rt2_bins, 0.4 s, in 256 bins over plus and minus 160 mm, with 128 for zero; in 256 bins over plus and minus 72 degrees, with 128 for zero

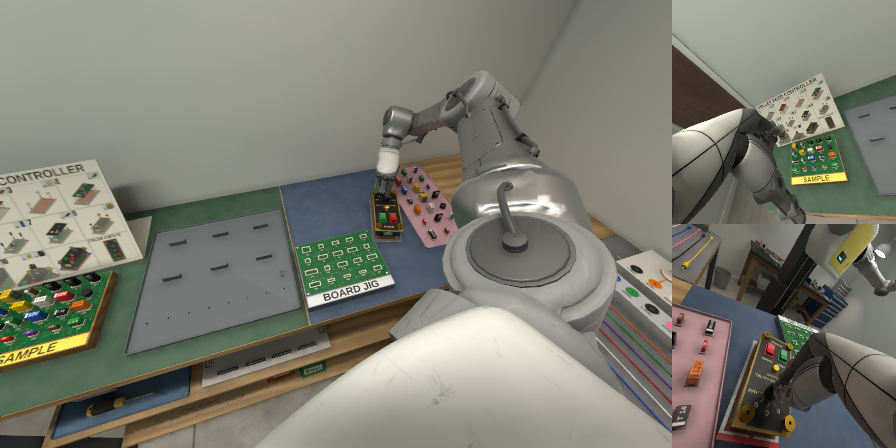R 498 -584 85, -3 6 -100, -56 83 6, 0, tips 18 44 134, 22 53 135, 7 47 73, -11 45 65. L 578 346 418, 0 0 -100, -100 0 0, 104, tips 9 10 133, 25 -112 135, 6 -113 135, -11 -113 131. Base. Head -39 48. Camera 115 -49 644, 51 -42 -75, -63 -77 0

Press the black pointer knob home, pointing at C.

0 128 129 120 128 128 128 255 126 133 125 128 124 125 128 128 126 128 129 126 128 129 128 128 128 128 0 128 128 128 128 128 128 128 128 128 128 128 128 128 128 128 128 128
